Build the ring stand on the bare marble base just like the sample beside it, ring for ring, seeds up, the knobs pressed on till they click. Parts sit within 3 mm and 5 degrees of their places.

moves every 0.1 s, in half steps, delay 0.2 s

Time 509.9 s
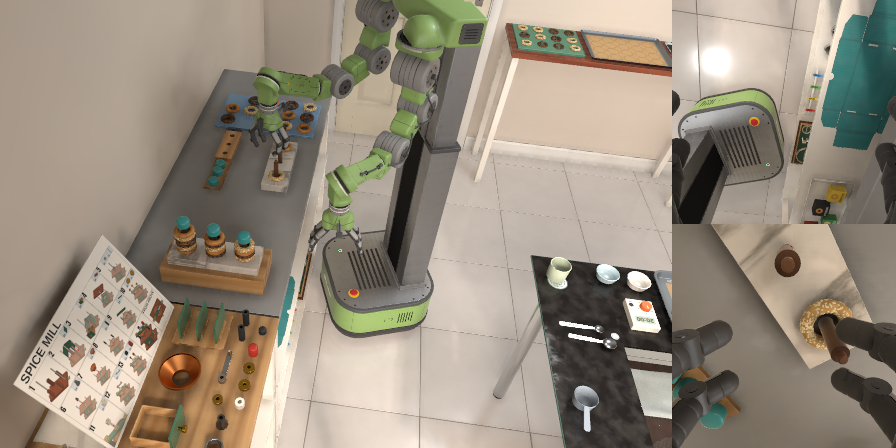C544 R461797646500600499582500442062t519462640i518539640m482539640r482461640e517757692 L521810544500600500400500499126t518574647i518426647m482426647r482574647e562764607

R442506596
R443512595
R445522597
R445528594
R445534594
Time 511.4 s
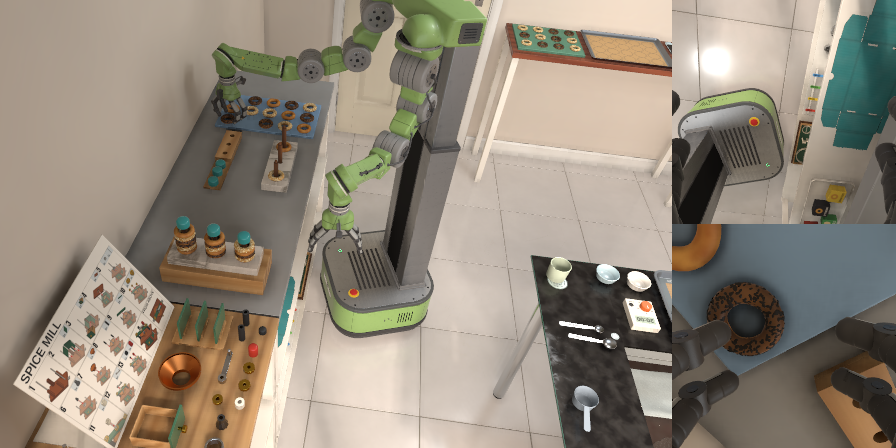C544 R417816716501600500582499442063t519461640i518539640m482539640r482461640e494758717 L521810544500600500400500499126t518574647i518426647m482426647r482574647e562764607

hold
R503500500
hold
R501502499t500502497i500497496m500497496r500503496
R503512500t500505493i500495493m500495493r500505493
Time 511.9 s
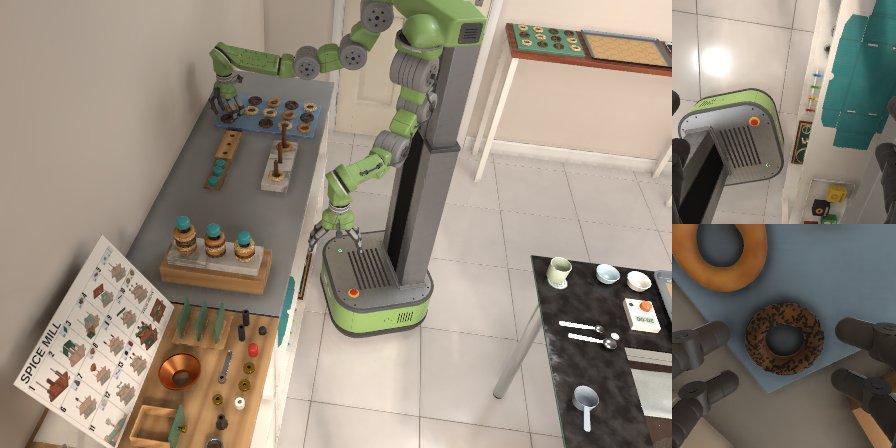C544 R414818721500600500582500442063t519461640i518539640m482539640r482461640e491756720 L521810544500600500400500499126t518574647i518426647m482426647r482574647e562764608

R503526500t500505494m500495493r500505493
R504530502t500503496i500496494m500496494r500504494
R501524501i500496496m500495496r500504496
R501516501t500501498i500495497m500495498r500504498
R503510500t500502498m500496500r500505500
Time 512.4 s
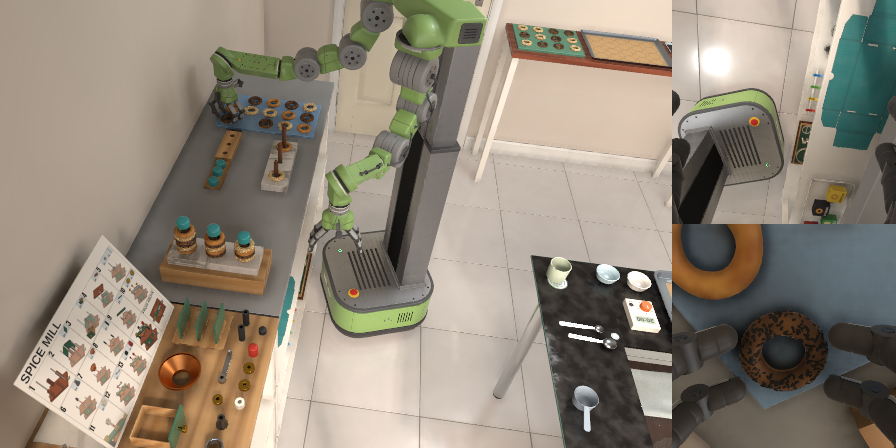C544 R414823721500600500582500442050t519466633i518532632m482532632r482468631e491758720 L521810544500600500400500499126t518574647i518426647m482426647r482574647e562764607

Rt500503498i500495500m500495500r500505500
Rt500504499i500500501m500495500r500500501
Rt500504500m500500499r500499500
Rt500499500i500498499m500499499r500502499
Rt500501500i500494498m500495498r500507498
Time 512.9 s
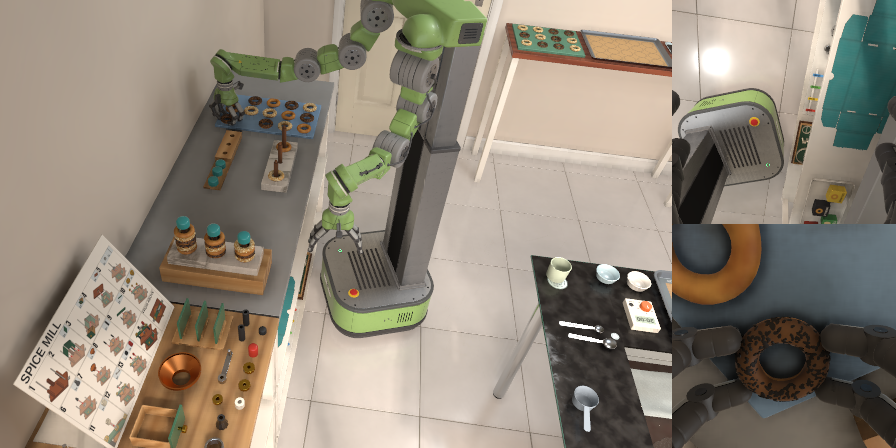C544 R414825720500600500582500442044t519469631i518529631m482527631r482471631e491759720 L521810544500600500400500499126t518574647i518426647m482426647r482574647e562764608

R501496501t500503499i500491497m500491497r500509497
R503482497t500505499i500491497m500491497r500510497
R508464490e504486496 Le499502499
R521448470m500493498
R535442446
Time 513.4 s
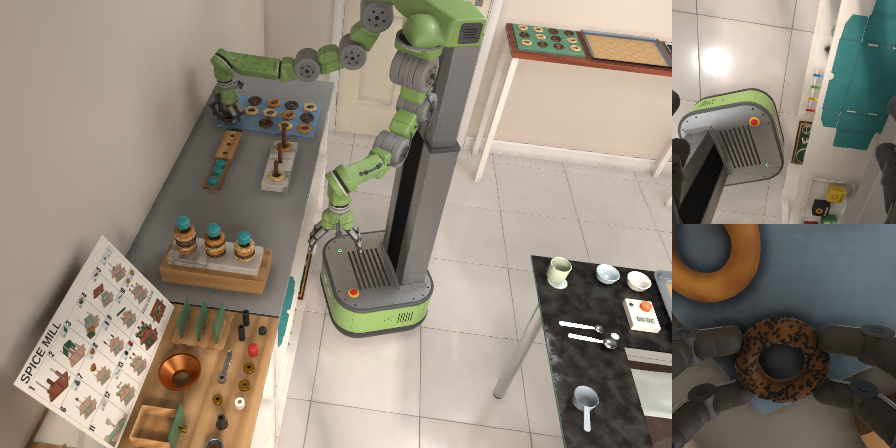C544 R414823720500600500582500442041t519470631i518527630m482525630r482472630e491758720 L521810544500600500400500499126t518574647i518426647m482426647r482574647e562764607

R549448426
R554456413
R559464408
R559464408
R559464408
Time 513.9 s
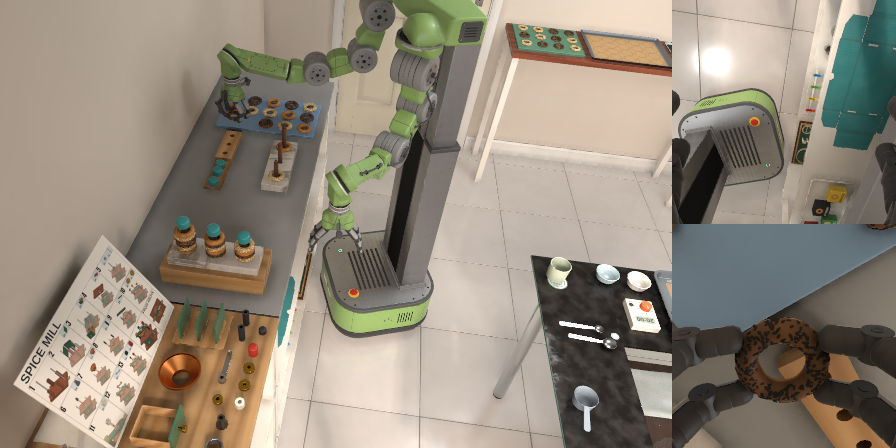C544 R424811704499600500582501442041t519470631i518527630m482525630r482473630e500759714 L521810544500600500400500499126t518574647i518426647m482426647r482574647e562765607

R558464406
R558464406
R559466408
R559468408
R559472408
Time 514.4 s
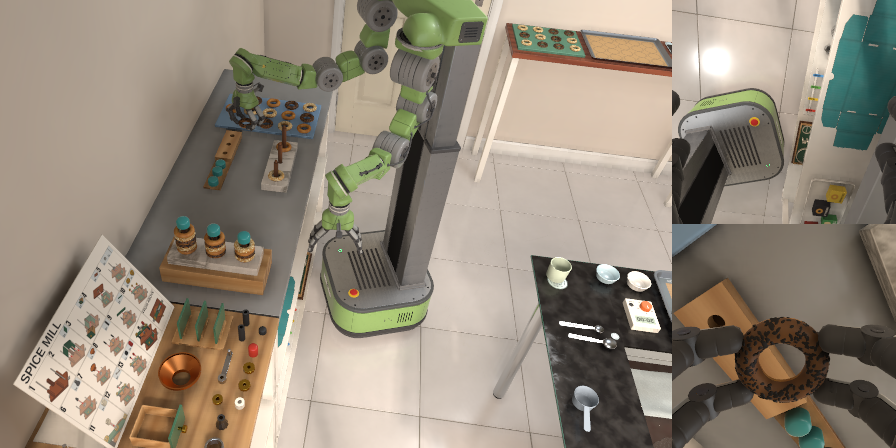C544 R439802680499600500582501442041t519470631i518527630m482525630r482473630e509759706 L521810544500600500400500499126t518574647i518426647m482426647r482574647e562765607

R559478408
R561486407
R561494404i500494498m500494499r500508497
R560498405t500502499i500495499m500495500r500507498
R559504408t500503498i500494498m500494498r500508497
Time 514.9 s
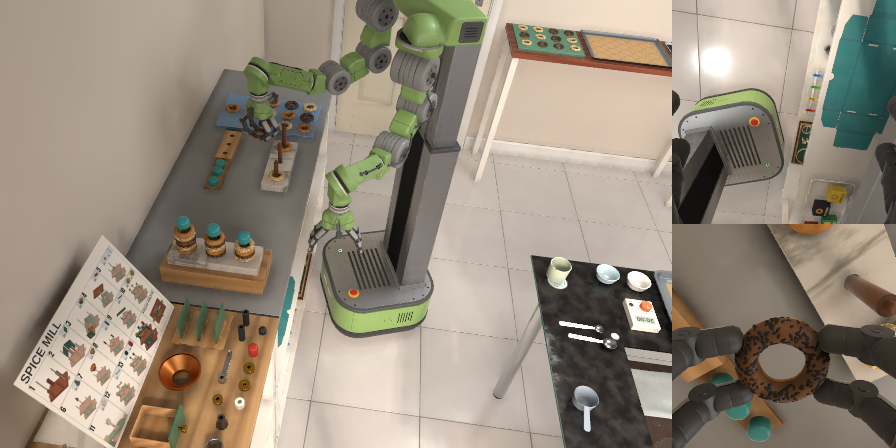C544 R454796656500600501582501442041t519470631i518527630m482525630r482473630e515757698 L521810544500600500400500499126t518574647i518426647m482426647r482574647e562765607

R556510413t500502499i500494498m500495498r500507498
R546514431t500503499i500493498m500494498
R530514453t500504499i500492497m500493498r500509497
R515508478
hold
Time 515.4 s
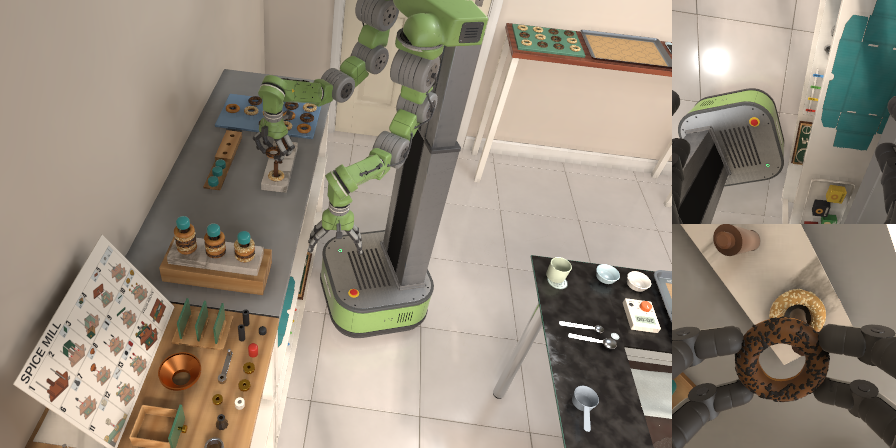C544 R467799634500600501582501442041t519470630i518527630m482526631r482473630e518759688 L521810544500600500400500499126t518574647i518426647m482426647r482574647e562765607

R503498503t500502499i500495498m500496498r500506498
hold
hold
Rm500495499
R501510501
R501530501
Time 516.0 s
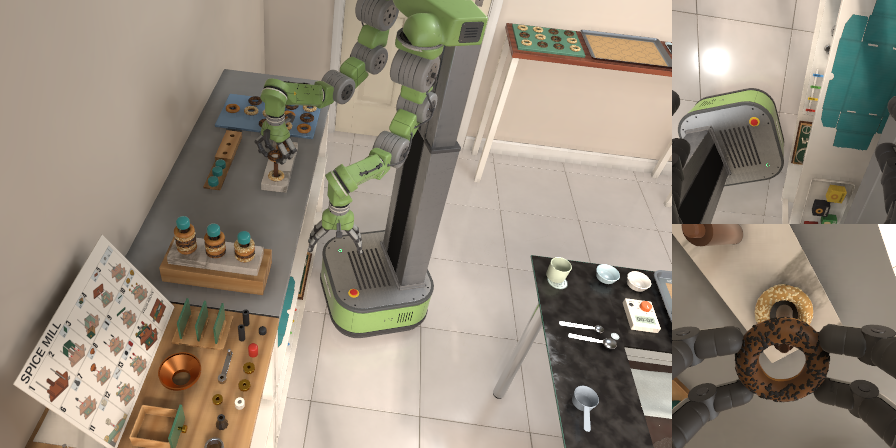C544 R469800633500600500582500442041t519470630i518527630m482526630r482473630e519760687 L521810544500600500400500499126t518574647i518426647m482426647r482574647e562765607

R501552501
R501570501
R503570503
R503554503i500494498m500494498r500507497
R503530503t500503499i500493498m500493498r500508497
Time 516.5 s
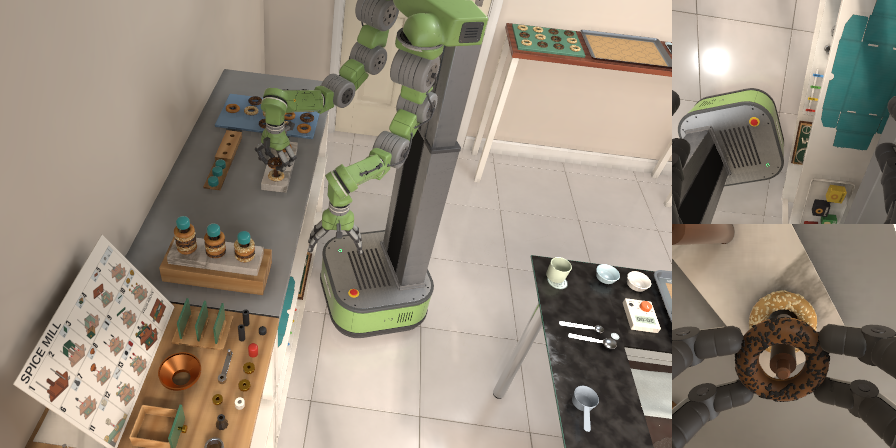C544 R469809632500600500582500442041t519470630i518527630m482526631r482473630e519765688 L521810544500600500400500499126t518574647i518426647m482426647r482574647e562765607

R503512503t500504499
hold
hold
R500500503t500503499i500494498m500495498r500506498
R500502503t500501500i500498500m500498500r500502500
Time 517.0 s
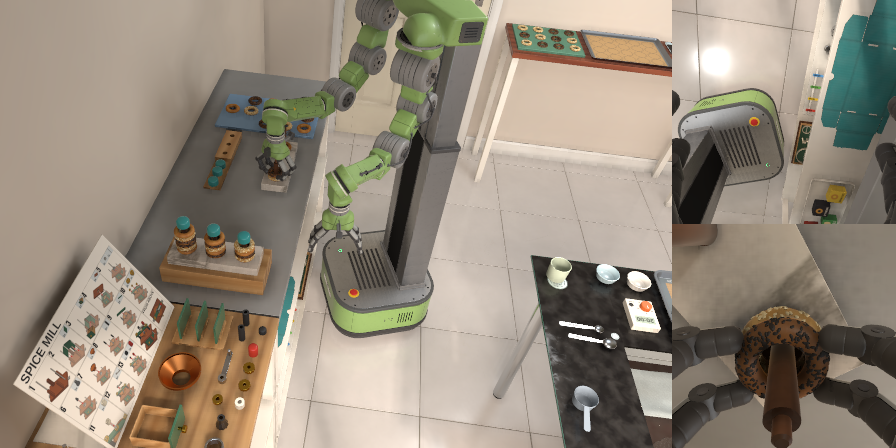C544 R469817632500600500582500442041t519471630i518527630m482526631r482473630e520768689 L521810544500600500400500499126t518574647i518426647m482426647r482574647e562765607

Rt500499500i500501500m500501500r500499500
R503498503t500498500i500501500m500501500r500499500
R503494503t500498500i500502500m500502500r500498500
R501486501t500498500i500502500m500502500r500498500
R501468501t500495504i500506504m500508503r500495504
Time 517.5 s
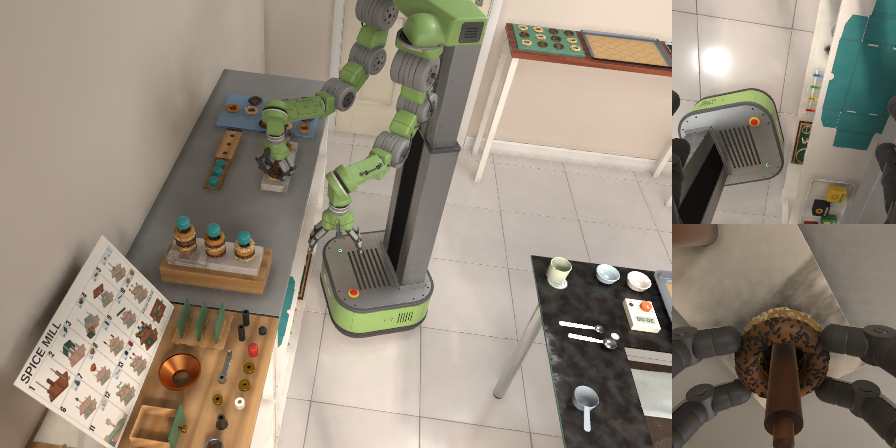C544 R469818633500600500582500442044t519469630i518529631m482527631r482471631e520768689 L521810544500600500400500499126t518574647i518426647m482426647r482574647e562765607

R503448503500502500500t500493508i500510509m500511509r500491509
R500422506500506500500t500494508
R495406515500508500500i500504505
R479422546500508500500t500498503
R464452579501510499500t500499501
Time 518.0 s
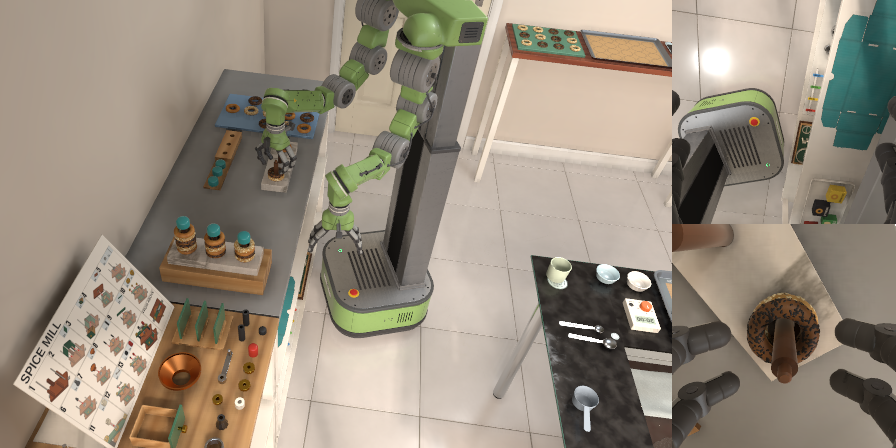C544 R468805633500600500580500440063t519461639i518539639m482539639r482461639e520764688 L521810544500600500400500499126t518574647i518426647m482426647r482574647e562765607

R454480601501510499500t500501500
R451494607501512499500
R451500607500512500500
R450500605500512500500
R451506604501514501500
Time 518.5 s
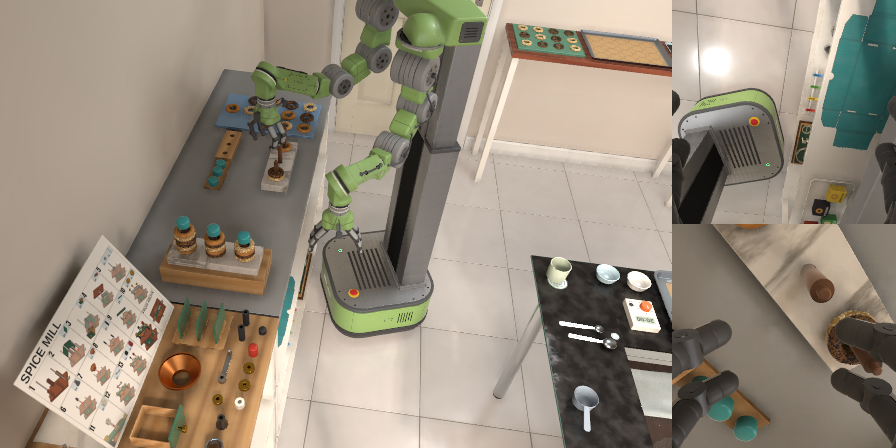C544 R458796654500600500574499433062t519461640i518539640m482539640r482461640e518759696 L521810544500600500400500499126t518574647i518426647m482426647r482574647e562765607

R453512603503514500500
R454520601503514500500
R453524603501514501500
R453528603501514501500
R453530600500514500500
